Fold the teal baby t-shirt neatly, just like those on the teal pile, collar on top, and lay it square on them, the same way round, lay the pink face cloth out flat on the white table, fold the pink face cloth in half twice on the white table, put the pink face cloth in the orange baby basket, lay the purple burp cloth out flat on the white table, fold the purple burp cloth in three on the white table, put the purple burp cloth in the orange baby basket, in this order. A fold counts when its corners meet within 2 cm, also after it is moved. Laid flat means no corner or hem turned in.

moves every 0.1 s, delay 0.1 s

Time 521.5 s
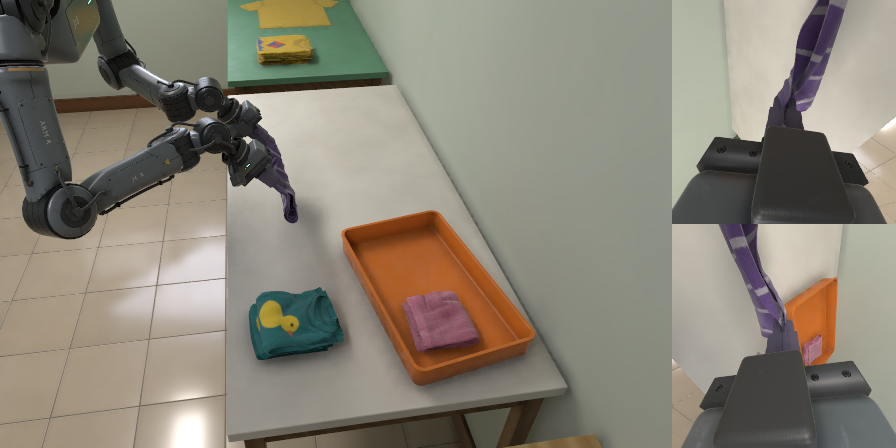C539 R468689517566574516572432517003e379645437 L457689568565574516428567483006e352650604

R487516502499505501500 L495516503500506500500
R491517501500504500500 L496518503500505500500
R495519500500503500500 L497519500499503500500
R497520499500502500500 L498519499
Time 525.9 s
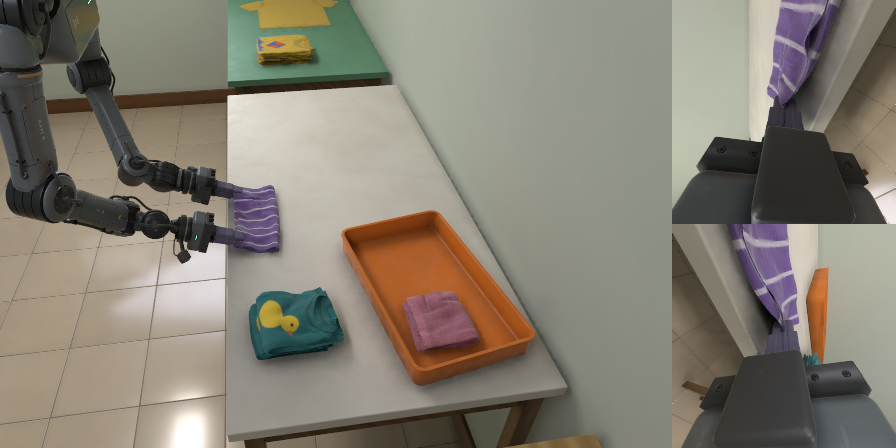C539 R440728515593534515534406505003e362650456 L432728566593535515466594494006e334650593

hold
hold
R500500500500500500515 L500500500500501500513
hold
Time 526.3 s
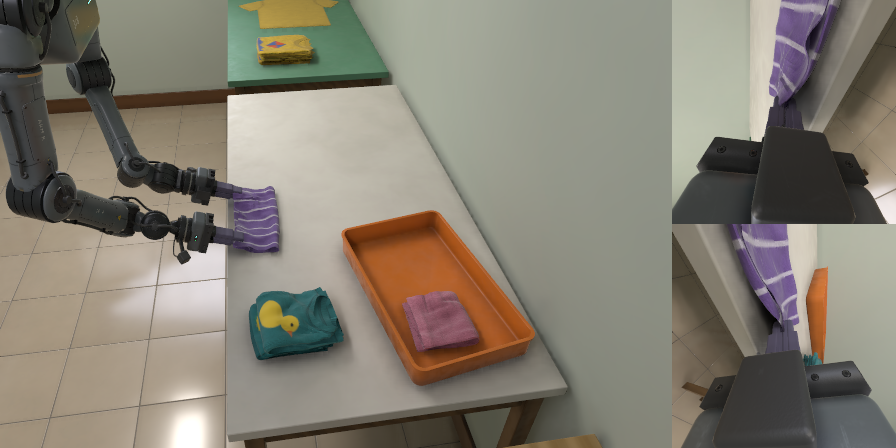C539 R440728514593534515534406505003e361650456 L432728565593534515466594494006e335650593

L500499500500500501500
R500499500499500501500
hold
R500499500500500501500 L500499500500500501500
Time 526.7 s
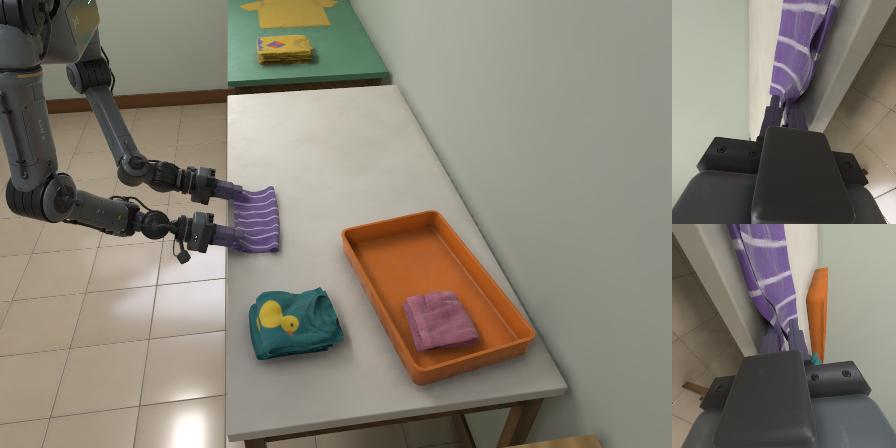C539 R440728514593535515534406506018e362650456 L432728565593535515465594494019e334650594

R500499500500500502500 L500499500500500502500
R500499500500500503500 L500499500500500503500
R500499500499500504500 L500498500499500504500
R499499500499500505500 L499499501499500505500
